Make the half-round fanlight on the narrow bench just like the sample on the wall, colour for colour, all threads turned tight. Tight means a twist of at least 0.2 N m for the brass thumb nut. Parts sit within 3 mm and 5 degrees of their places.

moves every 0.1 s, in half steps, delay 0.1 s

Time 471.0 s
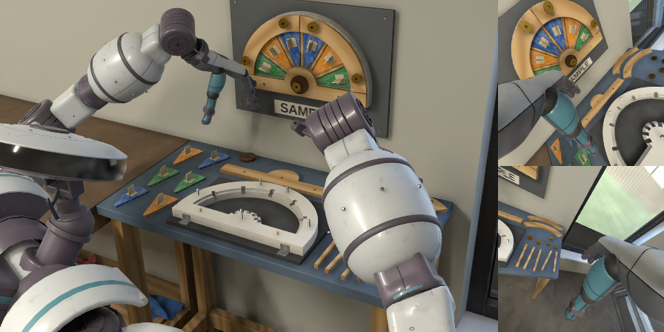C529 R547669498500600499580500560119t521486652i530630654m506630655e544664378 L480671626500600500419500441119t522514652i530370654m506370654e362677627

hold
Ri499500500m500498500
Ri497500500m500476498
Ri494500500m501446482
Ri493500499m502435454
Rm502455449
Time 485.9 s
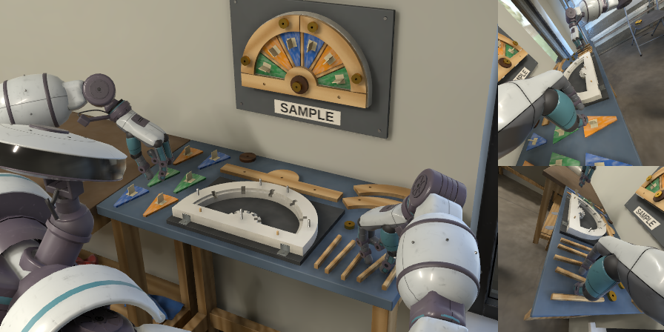C529 R557729542498600502437497578011t521536653i523580655m509554593e549704419 L429709619509600497406510532004t521459653i524424655m509446593e294664600

Rt501500501
hold
hold
hold
R500504502
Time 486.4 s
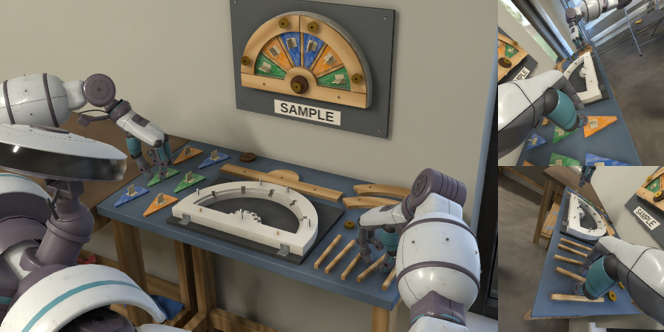C529 R557729542498600502437497578011t521536654i523580655m509554593e549704419 L429710620509600497406510532004t521459653i524424655m509446593e294664600

R498504506t500503500i500498500
Rt500506500i501495500
Rt500507499i501495500
Rt500507499i501494500
Rt500506499i500495500
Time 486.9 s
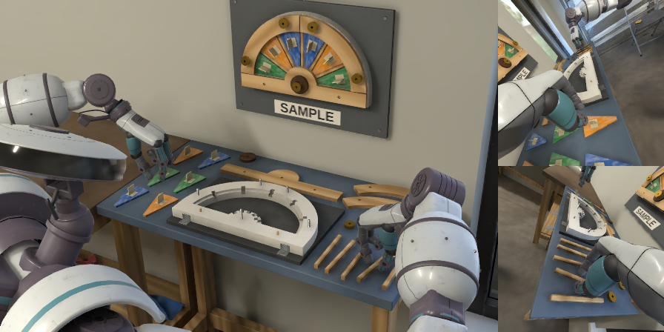C529 R557729542498600502437497578005t521540654i524576655m509554593e549704420 L429710619509600497406510532004t521459653i524424655m509446593e294664600

Ri500495500
Rt500504500i500494500
Rt500501500i500498500
Rt501504499i501495498m500500498
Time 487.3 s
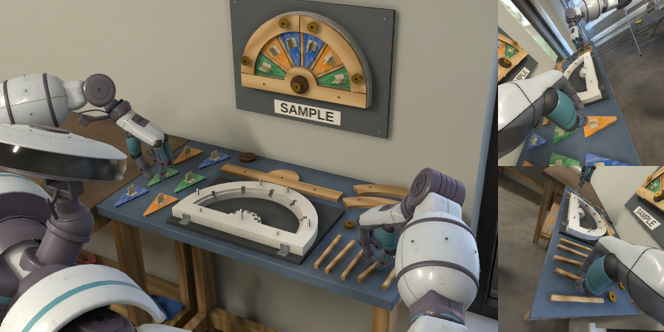C529 R557729543498600502437497578000t521544653i524571656m509554593e549704420 L429710619509600497406510532004t521459653i524424655m509446593e294664600

Rt501506498i501494497m500499496
hold
Rt501508498i501493498m500500496
Rm500500496
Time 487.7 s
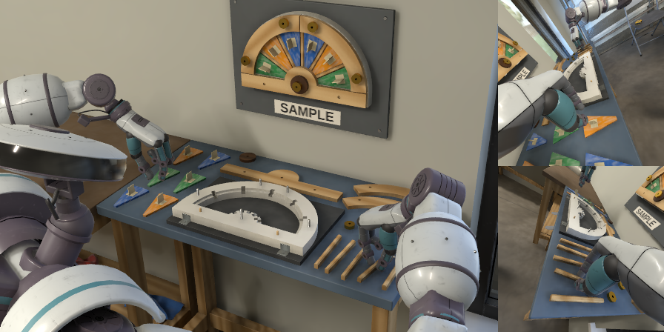C529 R557729543498600502437497578000t521544653i524570655m509554590e549704420 L429710619509600497406510532004t521459653i524424655m509446593e294664600

Rm500500496
Rm500500496
hold
R500500500m500500496
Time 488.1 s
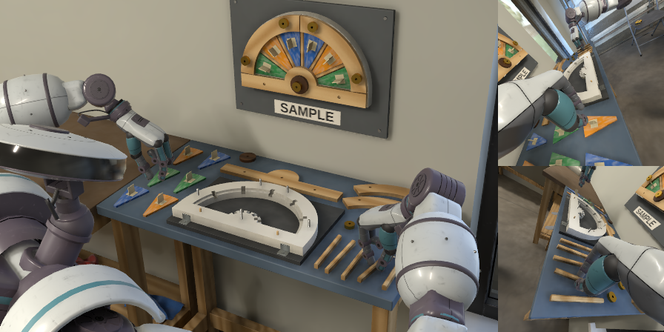C529 R557729543498600502437497578000t521544653i524570655m509554584e549704420 L429710620509600497406510532004t521459653i524424655m509446593e294664600

R500492500
R498474502
R496452506m500502499
R485432517500502498500
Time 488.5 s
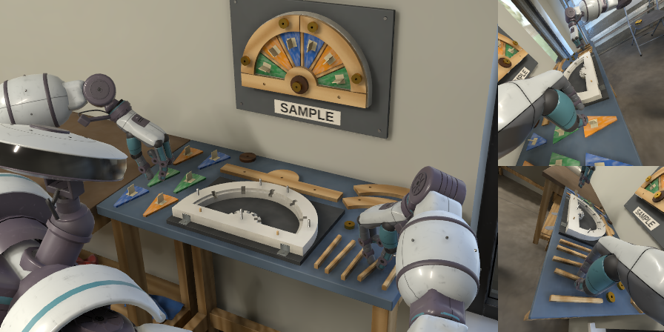C529 R557728542498600502437497578000t521544653i524570655m509554581e549703420 L429710620509600497406510532004t521459653i524424655m509446593e294665600

R472422530498504498500
R450434551496508498500e507462545
R433456567496512498500e504468552
R422480579496514496500e500480558
